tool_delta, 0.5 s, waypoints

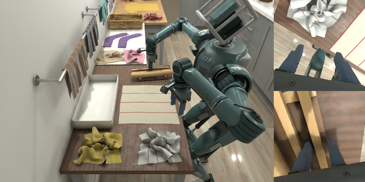R 88 790 1315, -1 100 0, -11 0 99, 31. L 169 617 685, 0 100 0, -34 1 94, 63. Base. Camera 819, -1 61 80, 100 2 0

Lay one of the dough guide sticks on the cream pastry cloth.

R500500500500500501488 L500500500 B500500500
